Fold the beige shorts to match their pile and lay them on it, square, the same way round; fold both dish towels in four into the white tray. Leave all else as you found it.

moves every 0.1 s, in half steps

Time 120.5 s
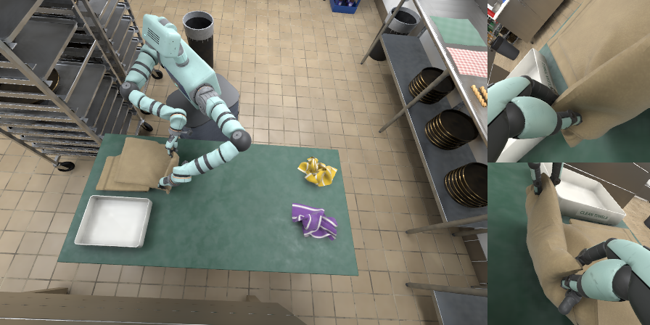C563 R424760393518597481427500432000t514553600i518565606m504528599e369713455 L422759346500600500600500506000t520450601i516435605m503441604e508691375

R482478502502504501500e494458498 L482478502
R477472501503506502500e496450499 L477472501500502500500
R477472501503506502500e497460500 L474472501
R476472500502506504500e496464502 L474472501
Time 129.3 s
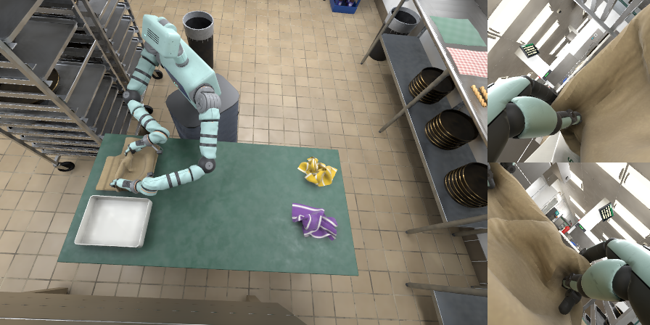C563 R363767393444581480424441472000t514554599i519564605m504528599e359739467 L359766347441581505580559493000t520449601i516435605m503441604e468751374

hold
hold
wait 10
R500496503501500496500e503506502 L498498503499500494500
R499496504503502490500e502510504 L497498505498500489500
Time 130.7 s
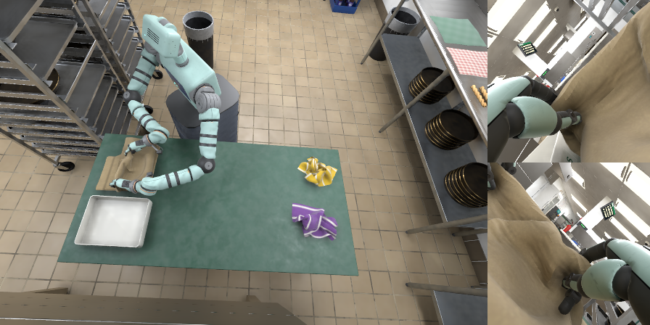C563 R363767393447582481423443472000t514554599i519564605m504528599e359740467 L359766347444582505582557493000t520449601i516435605m503441604e467750374

R497498505504502488500 L497498505498500486500
R497498505505502486500e498504503 L497498505499500484500
R498496503506502482500 L498498503498498482500
R498498503507502480500 L498498503498498479500
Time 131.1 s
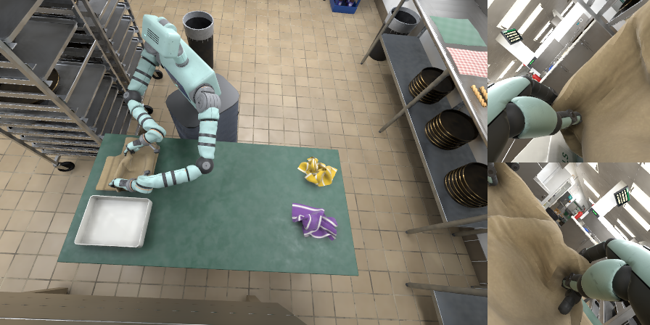C563 R363768393457589485416455471000t514554599i519564605m504528599e359741468 L358767347455589504589545493000t520449601i516435605m503441604e466745371

R497498505507502480500 L498498503498500479500
R497498505505504479500 L498500503496500478500
R499498504506504477500 L498500503497500476500
R499498504508502479500e492484497 L499498502497500476500
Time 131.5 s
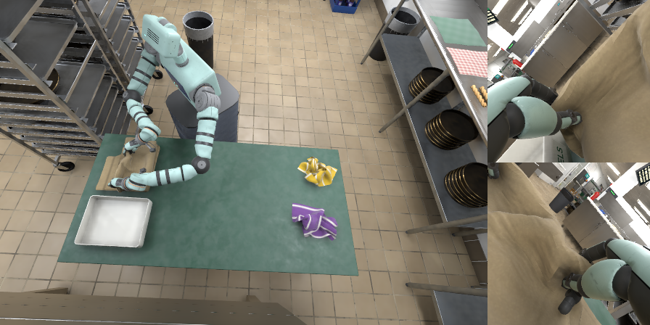C563 R363768394470595490410468471000t514554599i519564605m504528599e358741469 L358768347469595503595531492000t520449601i516435605m503441604e462738368

R499500504507502480500 L500496503498500479500
R500500503505502479500 L500498503498500479500
R502500504505502479500 L498500503498500482500
R502500504506502482500 L498498503498500482500
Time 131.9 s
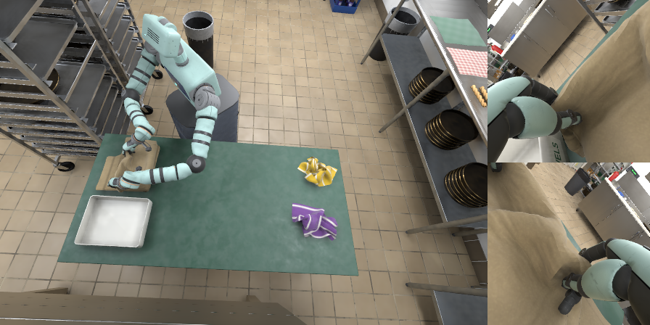C563 R363768394485599495406484471000t513554599i519564605m504528599e357739469 L358768347484599501598516491000t520449601i516435605m503441604e457733367

R500500503505502486500 L502496501499498484500
R502500501504502488500 L502498501498498489500
R503500502 L502498501497500493500
hold
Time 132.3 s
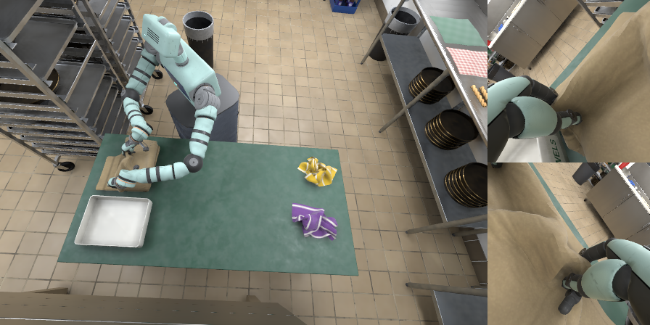C563 R363768394493600498404493472000t513554599i519564605m504528599e357739468 L359768347493600500599507492000t520449601i516435605m503441604e454731366

hold
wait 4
R498500503t504516489i498477494m500501500 L497498500t497480487i501523494
R496500502t501500499i498486497m499513505 L493498503501500498500t495496497i501515497m500502499
R494502501t499473506i498501500m499534508 L493498503t493524505i502500500m500491501
